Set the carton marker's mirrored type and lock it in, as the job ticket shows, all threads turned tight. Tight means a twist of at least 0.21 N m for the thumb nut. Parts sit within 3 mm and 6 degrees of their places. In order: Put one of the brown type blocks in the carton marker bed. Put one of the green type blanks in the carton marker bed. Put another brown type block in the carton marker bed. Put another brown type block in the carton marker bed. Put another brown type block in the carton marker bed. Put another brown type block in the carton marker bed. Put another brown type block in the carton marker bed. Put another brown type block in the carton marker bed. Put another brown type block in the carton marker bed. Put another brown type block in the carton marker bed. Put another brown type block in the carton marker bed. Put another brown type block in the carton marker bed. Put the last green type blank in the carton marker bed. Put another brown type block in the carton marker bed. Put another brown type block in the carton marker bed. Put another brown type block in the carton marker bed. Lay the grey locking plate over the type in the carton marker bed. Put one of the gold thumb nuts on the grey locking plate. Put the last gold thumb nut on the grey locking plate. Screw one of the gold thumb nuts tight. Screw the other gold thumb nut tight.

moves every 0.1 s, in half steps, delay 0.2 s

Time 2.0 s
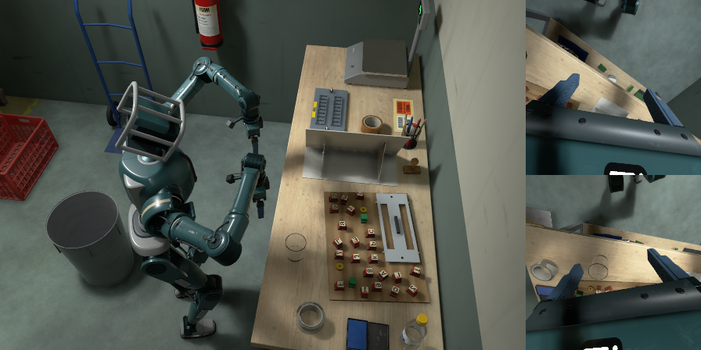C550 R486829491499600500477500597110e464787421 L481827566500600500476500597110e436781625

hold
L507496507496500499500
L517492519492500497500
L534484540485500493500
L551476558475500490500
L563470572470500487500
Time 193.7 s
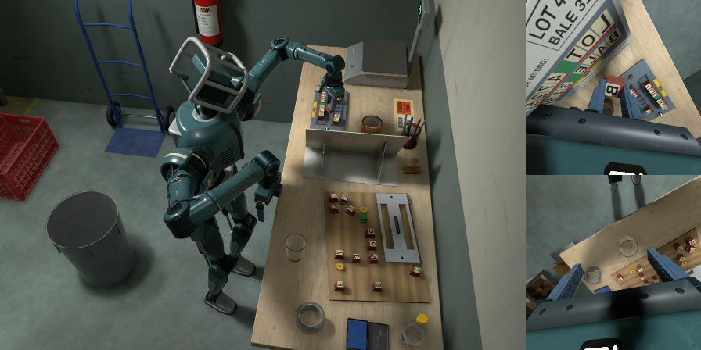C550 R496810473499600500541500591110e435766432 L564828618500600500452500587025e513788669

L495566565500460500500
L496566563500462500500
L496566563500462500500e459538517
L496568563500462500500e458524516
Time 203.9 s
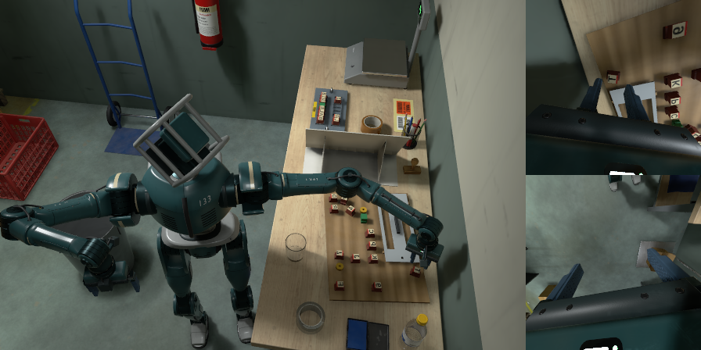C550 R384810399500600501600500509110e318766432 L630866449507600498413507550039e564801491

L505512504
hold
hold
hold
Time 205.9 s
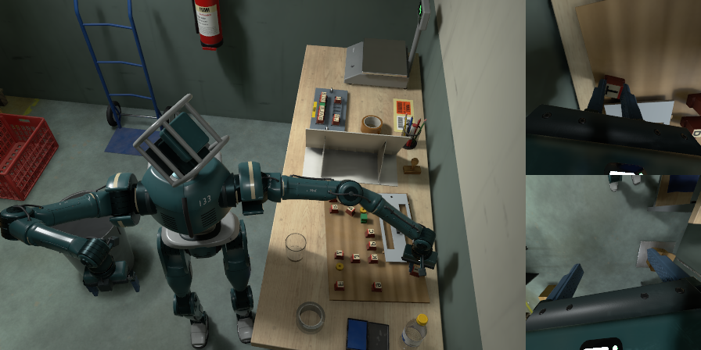C550 R384810399500600501600500509110e318766432 L633886453509600498409509541025e564804483

hold
L502482499
L500460500
L495430503
L489408509
L473404525
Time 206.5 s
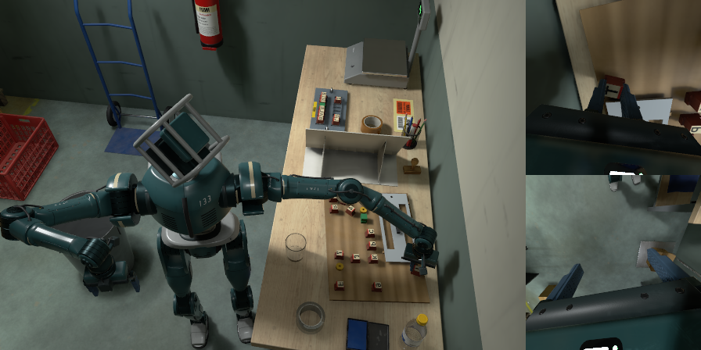C550 R384810399500600501600500509110e318766432 L633883453509600498409509541025e564803485

L458408542
L448412556
L445414562
L446414564
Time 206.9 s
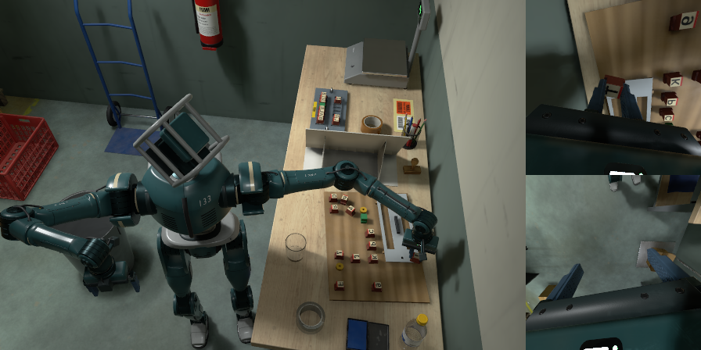C550 R384810399500600501600500509110e318766432 L627864457509600498409509541025e562803503

L450416562
L452416562
L455414563e474484551
Re502500499 L458412564501498502500e471460550
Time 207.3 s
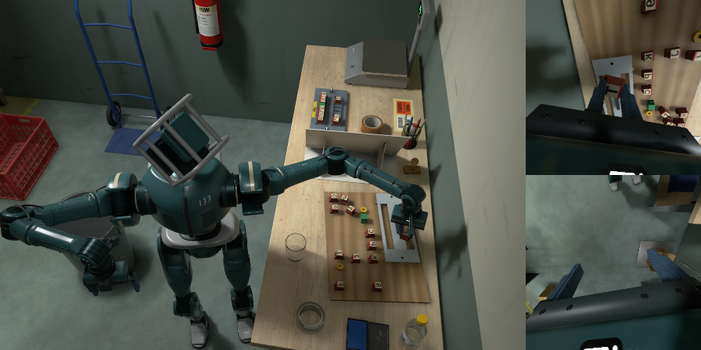C550 R384810399500600501600500509110e318766432 L618848468509600497409510540025e556804520

L459412561e465436552
L464410557501500502500e465422542
L471416548e464424533
L480434535e472434519
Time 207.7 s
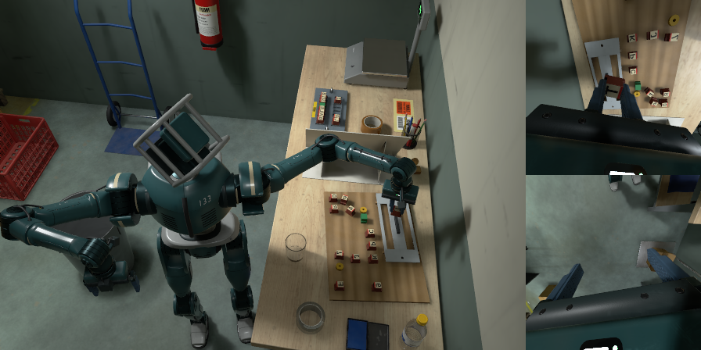C550 R384810399500600501600500509110e318766432 L608827483509600498409509539025e550796531

L488454522e477448513
L496478512e487472506
L499492506
hold
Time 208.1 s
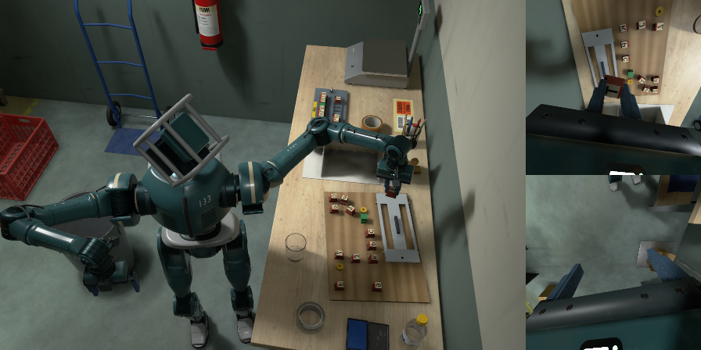C550 R384810399500600501600500509110e318766432 L604814490509600498409509540025e544783536

hold
hold
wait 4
B497501504
B491503517
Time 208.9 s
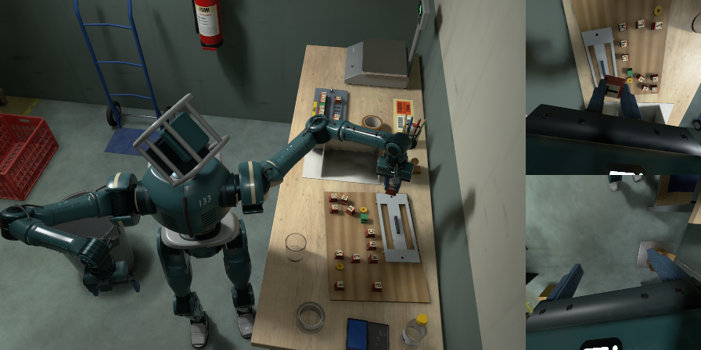C550 R384810399500600501600500509110e318766432 L603812492509600498409509540025e543781537

L502502503 B481507535
B471510551
B464512562
B462512567
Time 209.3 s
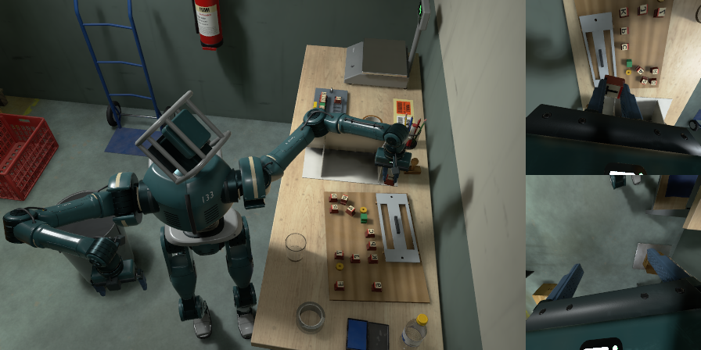C550 R391810401500600501599500515110e322766430 L604812508509600499406509534025e542781545

B463512567
B467510560
B474508547
L499498496 B484505530
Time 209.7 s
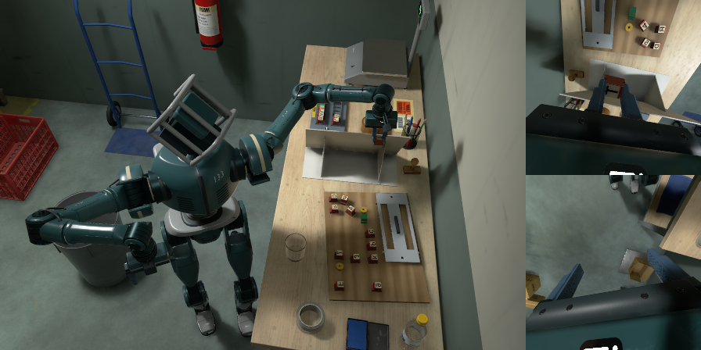C550 R410810411500600501595500532110e338766427 L602812552509600500402509518025e533782582

B493503514
B495504512
B489509525
B480515544
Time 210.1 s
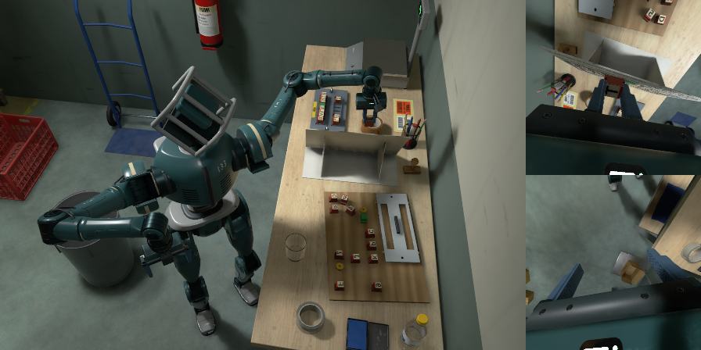C550 R421810418500600500591500541110e347766427 L597812578509600501401509507025e525782600

B472520558
B468523566
B468524568
B470522564
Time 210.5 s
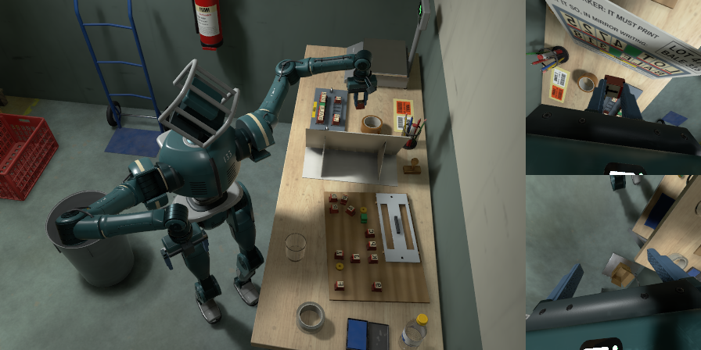C550 R437810428500600501585500553110e360766427 L590812610509600502401509494025e518781618

B475518554
B482513539
B491507521
hold
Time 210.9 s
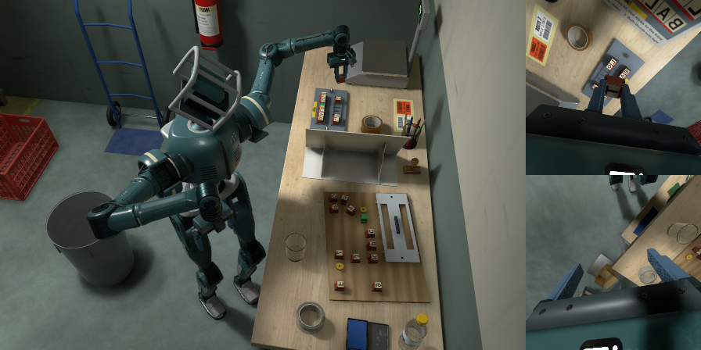C550 R455810445499600500574500567110e381766431 L575812651508600503403509477025e502782648

hold
hold
hold
hold
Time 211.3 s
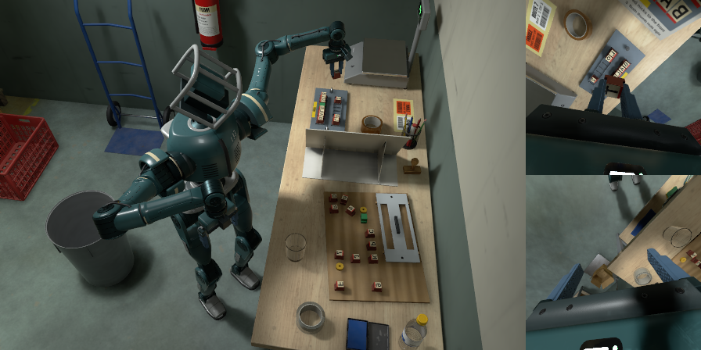C550 R457810446499600501573500568110e385766432 L573812654508600504404509475025e498782653

hold
hold
hold
hold
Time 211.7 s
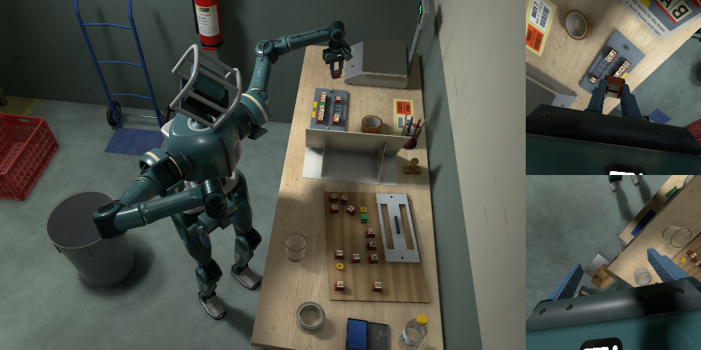C550 R457810447500600500573500568110e385766432 L573812655508600504404509475025e498782653

L502516504500504500500
L505536508500508502500
L509562515500512504500
L512582519500516504500
L514596523500518504500
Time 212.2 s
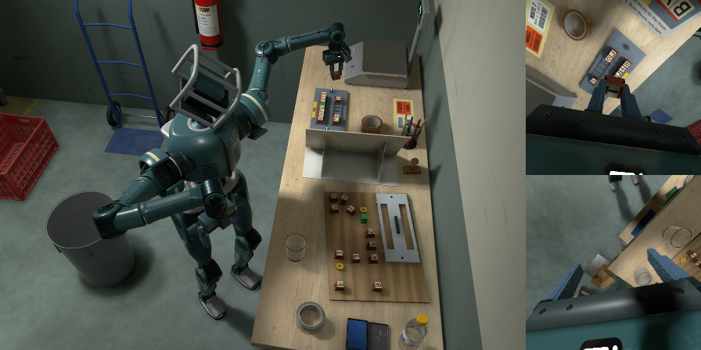C550 R457810447500600501573500568110e385766432 L573816656508600504403508478025e498783653

L516602525500520504500
L514604525500522504500
L514606523500522504500
L516604525500520504500
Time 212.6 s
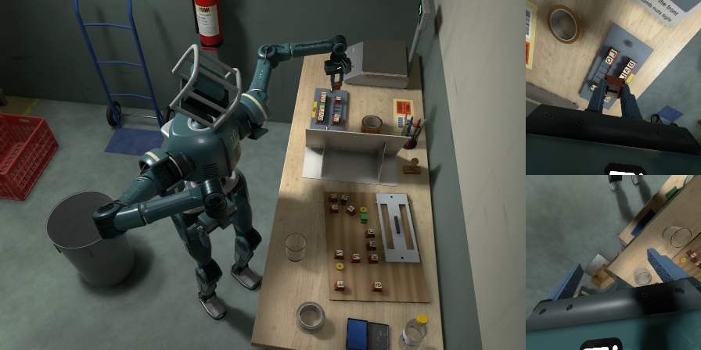C550 R457810447500600501573500568110e385766432 L576835660505600502401505490025e499788654

L516602525500520504500
L514598525498520502500
L514592521498520502500
L511570517500516502500
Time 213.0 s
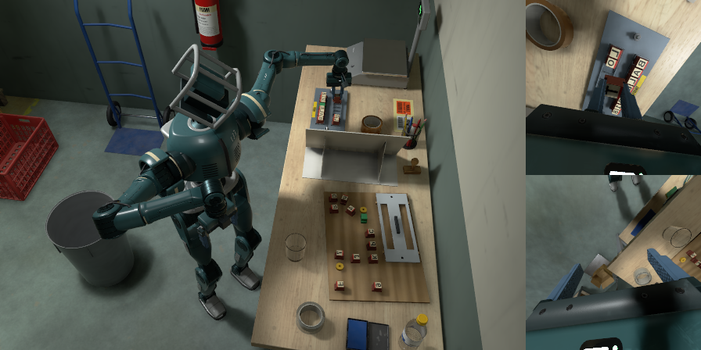C550 R457810447500600501573500568110e385766432 L579857666501600501400501505025e505795653

L507546513500510502500
L503524506500504500500
L502512500
L500504500
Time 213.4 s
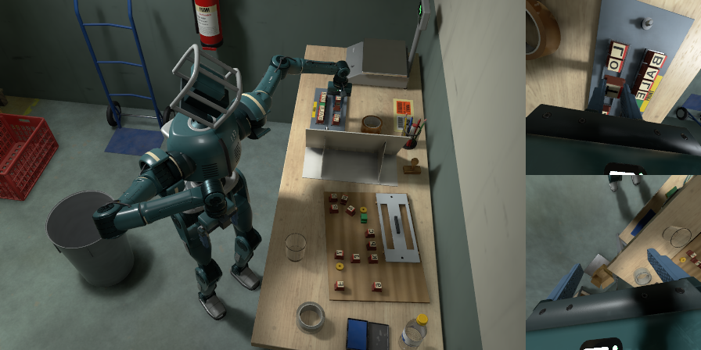C550 R457810447500600501573500568110e385766432 L581871669500600500401500516025e511800652

hold
hold
Re498500500 L500516500502500498500e496512502
L502532500502498494500
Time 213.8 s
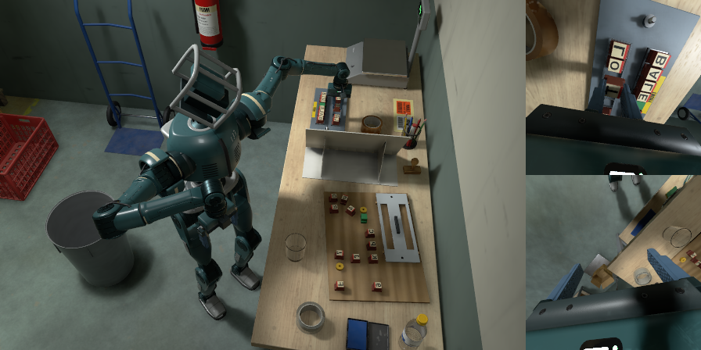C550 R457810447500600500573500568110e385766432 L582874670500600500402500517025e511800652

L502542502
L500542502
L500536498
L500526500
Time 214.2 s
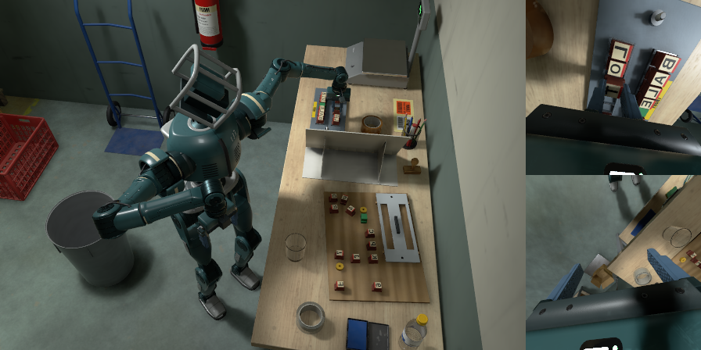C550 R457810447500600501573500568110e385766432 L582881670503600501401502516025e511803652

hold
L500504500
L500500500
hold
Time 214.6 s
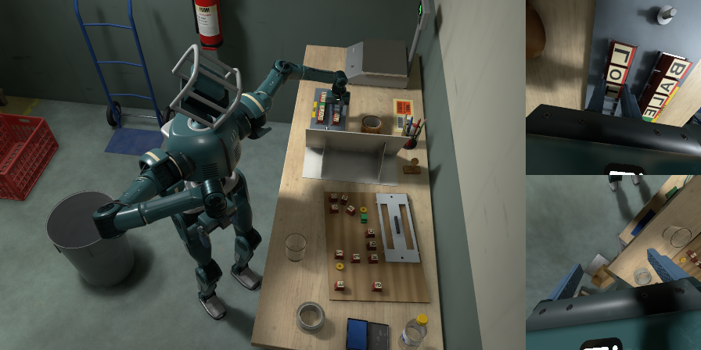C550 R457810447500600500573500568110e385766432 L582885670503600501401502517025e512805651

L500500500500500500511
hold
hold
hold
L500498500
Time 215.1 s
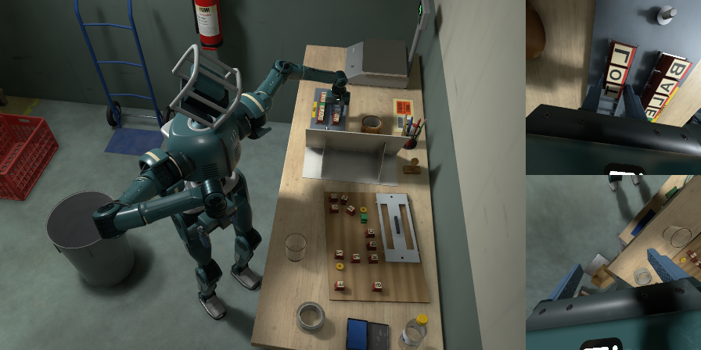C550 R457810447500600500573500568110e385766432 L582885670503600501401502517036e512805651

L500482500
L500462500
L498434496500502500500
L499410488500504500500
L501400470500508500500
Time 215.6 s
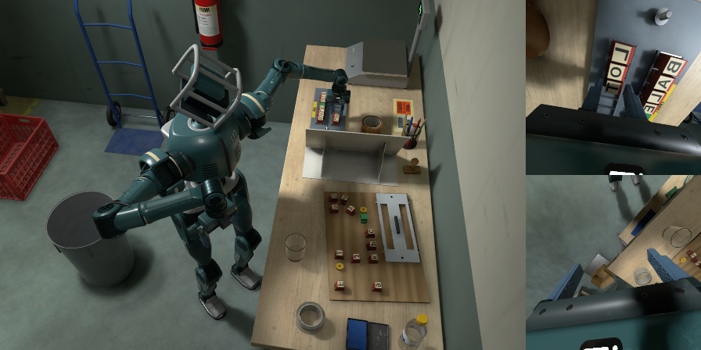C550 R457810447499600500573500568110e385766432 L582881670503600501401502516036e511804651

L502400454500512500500
L505402440502514502500
L504406434502516502500
L504408432500518502500e500484498
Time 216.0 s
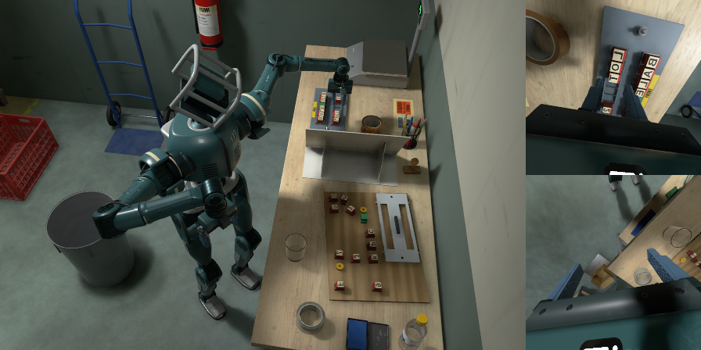C550 R457810447499600500573500568110e385766432 L582862664503600501402503522036e507797653

L504406432498518500500
L504406432500518500500
L504408432500516502500
L504410434500516502500e525474488
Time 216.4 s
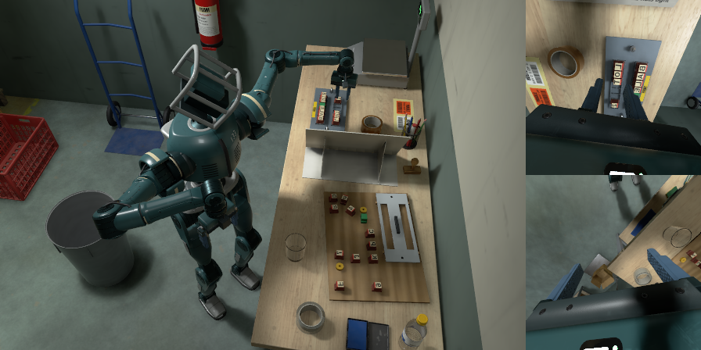C550 R457810447499600500573500568110e385766432 L583842651503600502406502533036e507792653

L503418440500516500500e521456486
L502438454500512500500e511452487
L501458468500508502500e507460489
L501480484e501480494
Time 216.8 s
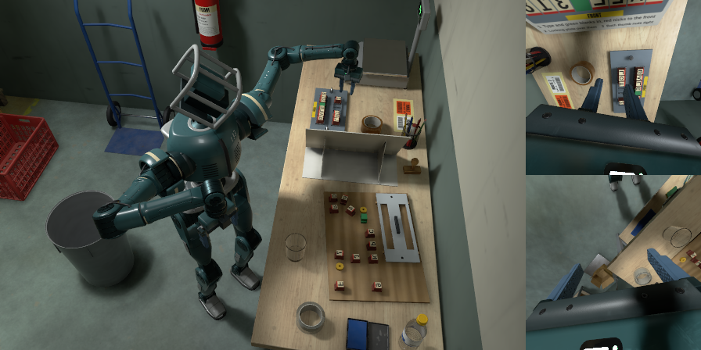C550 R457810447499600500573500568110e385766432 L584823637503600502410502544036e511786650

L500494496498502500500
hold
hold
B500500499
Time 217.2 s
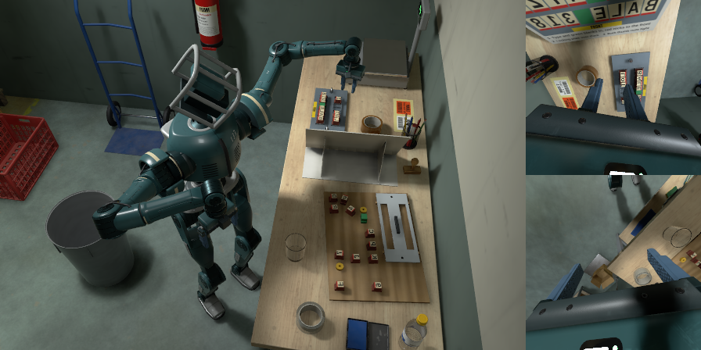C550 R457810447499600501573500568110e385766432 L584817633502600502412501548036e512781649

B503497490
B508492474
B513485456
B517481443
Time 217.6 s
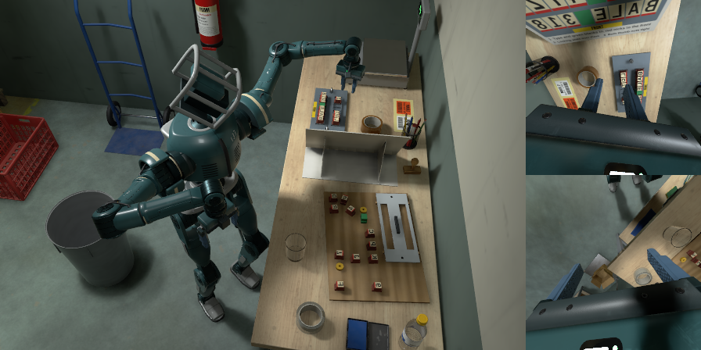C550 R456810447499600500573500568110e384766432 L584817632503600501413502549036e512781648

B519478435
B519478434
B518479439
B514484450
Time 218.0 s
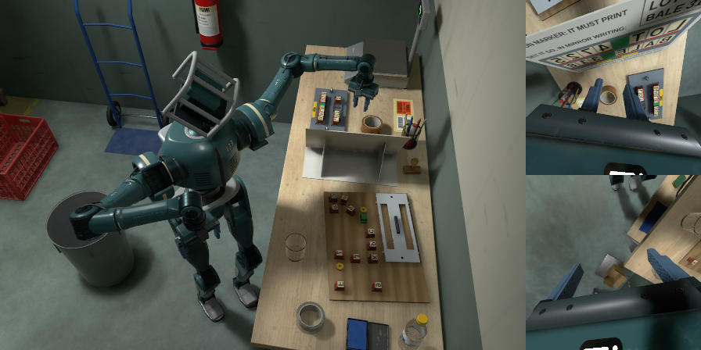C550 R440810434500600501583500556110e366766431 L594817598503600501421502561036e525781625

B510489466
B504495484
hold
hold
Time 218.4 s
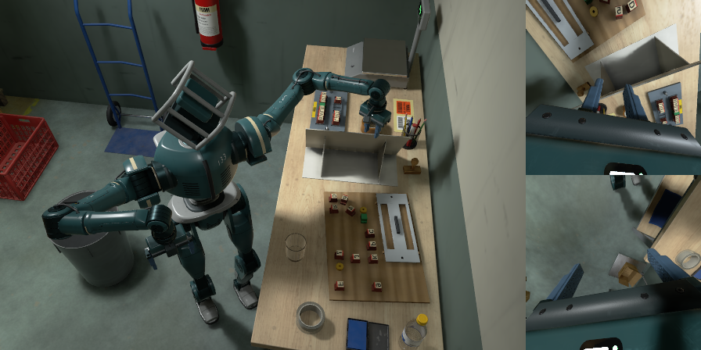C550 R421810425500600501590500543110e348766433 L598817564503600501431501572036e535781601

hold
hold
hold
hold
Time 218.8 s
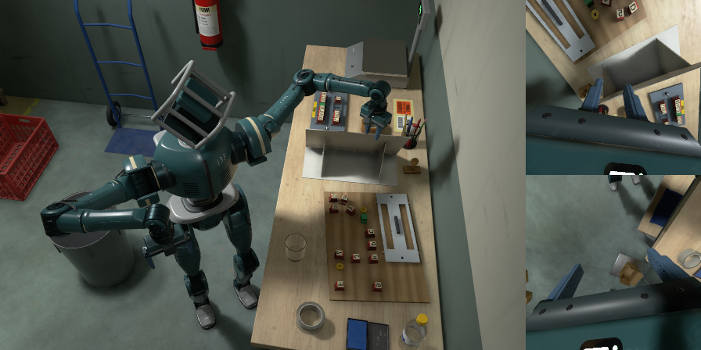C550 R421810426500600501590500543110e347766433 L599817564503600500431502573036e535781601

hold
L500512490500506500503
L496526476500512500500
L494546458500520502500
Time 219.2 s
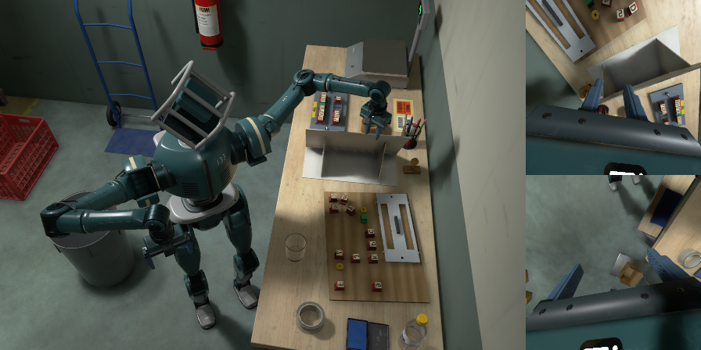C550 R421810425500600501591500543110e347766433 L599817563503600500431502573036e535781601

L493562446500526502500
L493572436500530502500
L492578432500534500500
L492580430500534500500
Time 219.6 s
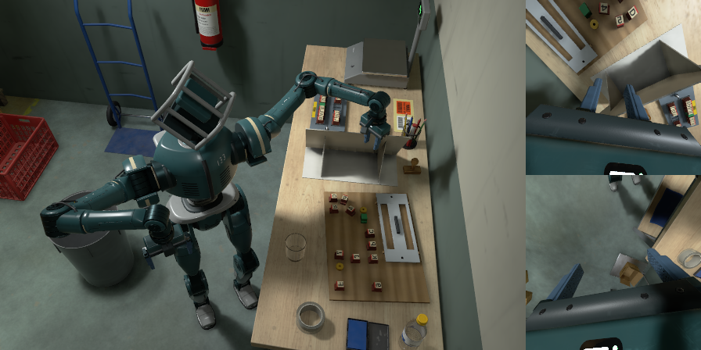C550 R421810425500600501591500543110e347766433 L598826556502600500441501581039e537783599

L492578430500534502500
L491580428500536502500
L491580428500536500500
L491578428500534500500
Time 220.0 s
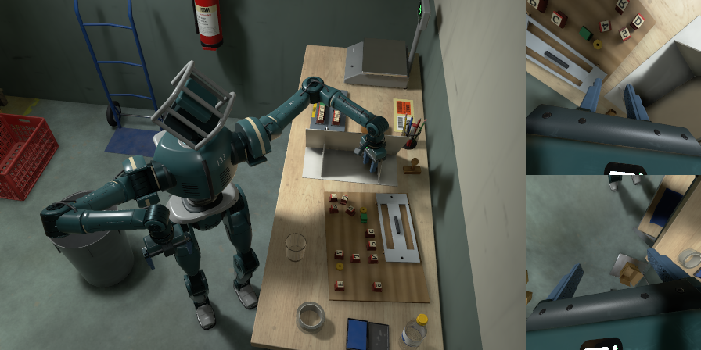C550 R421810425500600501591500543110e347766433 L596842541501600500463500593039e543786595

L492576430499534502500
L493574434499534502500
L494568438500530500500
L495552452500524500500
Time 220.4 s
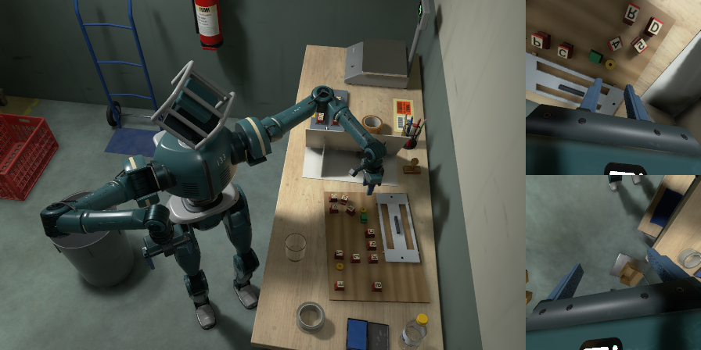C550 R421810425500600501591500543110e347766433 L594859526500600500488500599039e551791586

L497534468500516500500
L498520484
L499510494
L500504500498500500500
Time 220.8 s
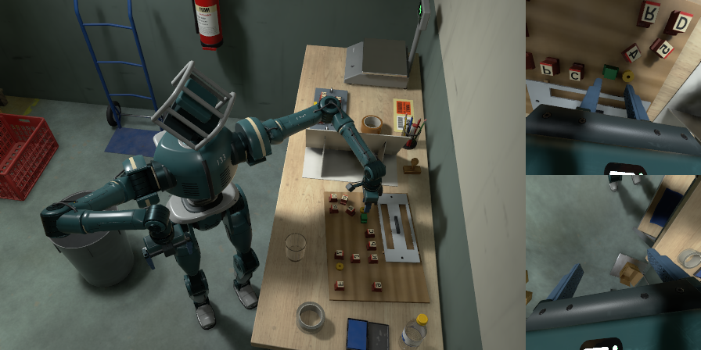C550 R421810425500600501591500543110e347766433 L593870516500600501506499600039e556796578

hold
L500500502500500500500
hold
L500502500
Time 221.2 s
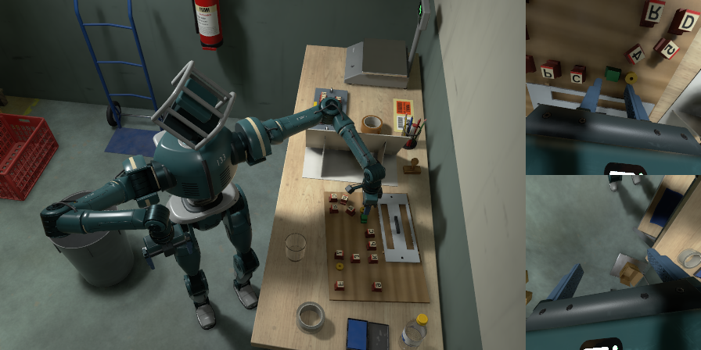C550 R421810425500600501591500543110e347766433 L593872515500600500507500600039e557797577

L500516498
L501536498
L502552500
L502560500
L502550500
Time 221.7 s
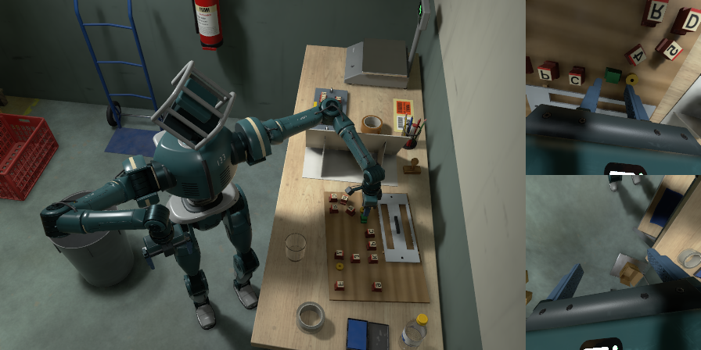C550 R421810425500600501591500543110e347766433 L593875515500600500507500600039e557797576

L500534500
L500516502
L500506500
hold
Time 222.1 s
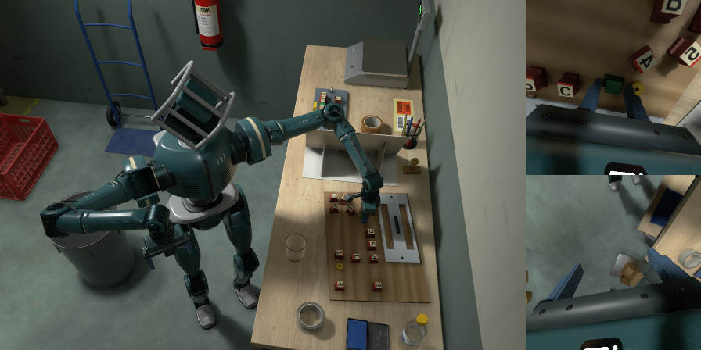C550 R421810425500600501591500543110e347766433 L594886515500600500507500600039e559800573

L500500498500500500461
L500498500
hold
hold
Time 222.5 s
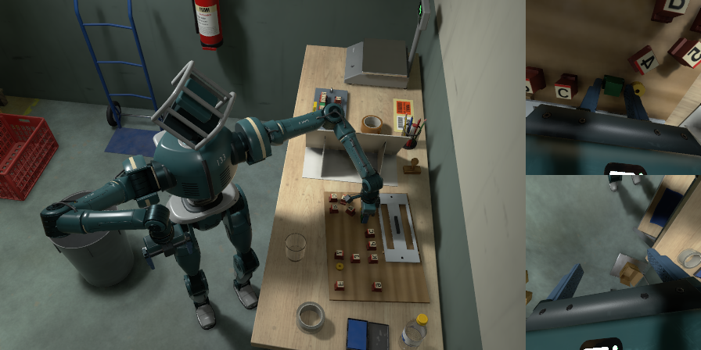C550 R421810425500600501591500543110e347766433 L594886515500600500507500600035e559800573

hold
hold
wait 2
L500484500
L500464500
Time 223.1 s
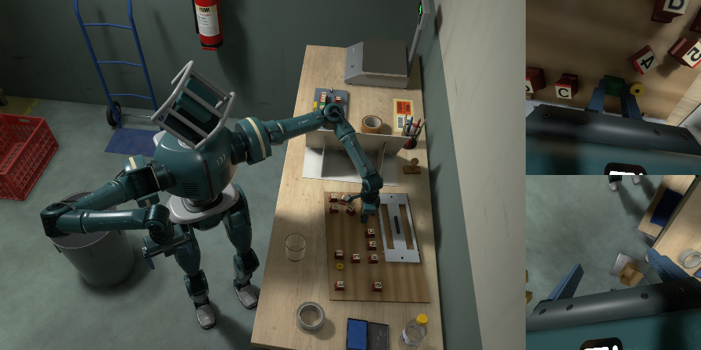C550 R421810425500600501591500543110e347766433 L594886515500600500507500600025e559800573

L500438502
L501416506500498500500
L504404518500494500500
L506402534500490500500e479482540
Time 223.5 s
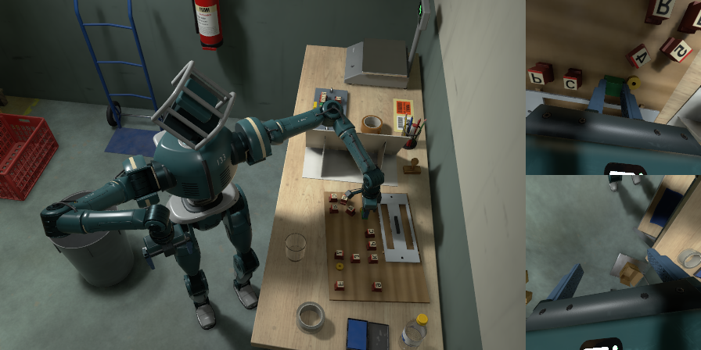C550 R421810425500600501591500543110e347766433 L594877515500600500507500600025e558798575

L509402547500488500500e473480543
L508408553500484500500
L509410555500484502500
L511408557500484500500
